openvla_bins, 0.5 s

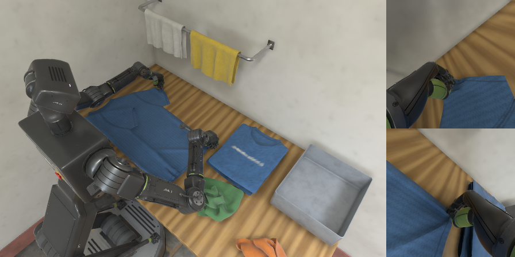R 73 87 1377, 1 62 78, 66 -59 46, 0, tips 11 50 119, 18 56 125, 2 57 126, -13 50 122, -27 52 109. L -211 -253 1638, 1 65 76, -66 58 -48, 0, tips 14 -53 117, 22 -55 124, 4 -54 123, -12 -62 122, -27 -62 109. Base. Camera 1924, 0 -65 -76

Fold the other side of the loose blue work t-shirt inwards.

128 128 128 128 128 128 0 128 128 128 128 128 128 128 128 128 128 128 128 128 128 128 128 126 125 128 128 128 95 127 135 128 128 120 128 128 118 128 128 120 128 128 119 128 128 128 128
